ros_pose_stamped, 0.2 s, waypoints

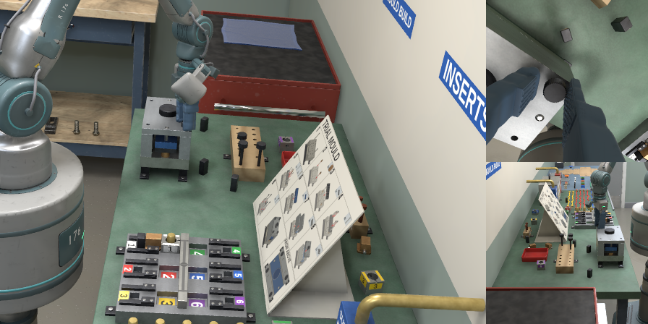R 330 356 155, 5 -7 -100, 54 -84 9, 32. Base. Camera 658 -1260 967, -10 87 -48, 98 17 11
pose: {position: {x: 0.3298, y: 0.3561, z: 0.1550}, orientation: {x: 0.958, y: 0.283, z: 0.012, w: 0.043}}
gripper: {position: 0.0324}
base: {forward: 0.0000, left: 0.0000, turn_left: 0.000}

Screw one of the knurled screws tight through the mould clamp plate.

pose: {position: {x: 0.3300, y: 0.3576, z: 0.1548}, orientation: {x: 0.953, y: 0.300, z: 0.013, w: 0.043}}
gripper: {position: 0.0004}
